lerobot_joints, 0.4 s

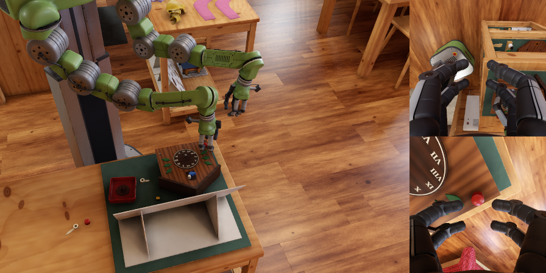R joints -34 40 17 48 137 122 52, 582 133 89, 9 5 -100, -48 88 0, 39, tips 18 -28 131, 18 28 131, -18 27 130, -18 -28 131. L joints 18 18 69 15 129 149 -108, 550 310 143, -14 -21 -97, 85 -52 -1, 27, tips 18 21 147, 18 -22 146, -18 -22 146, -18 22 146. Torso joints 684. Base. Camera 1288 -716 1277, -45 53 -72, 74 68 3
{"right_j1.pos": -33.6, "right_j2.pos": 40.2, "right_j3.pos": 16.5, "right_j4.pos": 47.9, "right_j5.pos": 137.3, "right_j6.pos": 122.4, "right_j7.pos": 52.4, "right_grip.pos": 31, "right_thumb_x.pos": 18.5, "right_thumb_y.pos": -27.8, "right_thumb_z.pos": 130.8, "right_index_x.pos": 18.4, "right_index_y.pos": 27.7, "right_index_z.pos": 130.8, "right_middle_x.pos": -18.4, "right_middle_y.pos": 27.5, "right_middle_z.pos": 130.3, "right_ring_x.pos": -18.4, "right_ring_y.pos": -27.6, "right_ring_z.pos": 130.7, "left_j1.pos": 18.1, "left_j2.pos": 18.0, "left_j3.pos": 69.5, "left_j4.pos": 14.9, "left_j5.pos": 128.5, "left_j6.pos": 149.5, "left_j7.pos": -107.8, "left_grip.pos": 22, "left_thumb_x.pos": 17.9, "left_thumb_y.pos": 21.4, "left_thumb_z.pos": 146.5, "left_index_x.pos": 18.4, "left_index_y.pos": -22.0, "left_index_z.pos": 146.4, "left_middle_x.pos": -18.4, "left_middle_y.pos": -22.0, "left_middle_z.pos": 146.2, "left_ring_x.pos": -18.4, "left_ring_y.pos": 22.1, "left_ring_z.pos": 146.4, "t1.pos": 683.5, "forward.pos": 0.0, "left.pos": 0.0, "turn_left.pos": 0.0}

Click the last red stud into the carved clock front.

{"right_j1.pos": -33.7, "right_j2.pos": 40.1, "right_j3.pos": 18.9, "right_j4.pos": 48.1, "right_j5.pos": 134.9, "right_j6.pos": 126.4, "right_j7.pos": 50.0, "right_grip.pos": 31, "right_thumb_x.pos": 18.5, "right_thumb_y.pos": -28.1, "right_thumb_z.pos": 131.0, "right_index_x.pos": 18.4, "right_index_y.pos": 27.8, "right_index_z.pos": 130.8, "right_middle_x.pos": -18.4, "right_middle_y.pos": 27.6, "right_middle_z.pos": 130.3, "right_ring_x.pos": -18.4, "right_ring_y.pos": -27.7, "right_ring_z.pos": 130.7, "left_j1.pos": 18.1, "left_j2.pos": 18.0, "left_j3.pos": 69.5, "left_j4.pos": 15.0, "left_j5.pos": 128.5, "left_j6.pos": 149.4, "left_j7.pos": -107.8, "left_grip.pos": 22, "left_thumb_x.pos": 18.1, "left_thumb_y.pos": 21.2, "left_thumb_z.pos": 145.8, "left_index_x.pos": 18.4, "left_index_y.pos": -21.3, "left_index_z.pos": 146.3, "left_middle_x.pos": -18.4, "left_middle_y.pos": -21.7, "left_middle_z.pos": 146.0, "left_ring_x.pos": -18.4, "left_ring_y.pos": 21.3, "left_ring_z.pos": 146.1, "t1.pos": 683.5, "forward.pos": 0.2, "left.pos": 0.0, "turn_left.pos": 0.0}
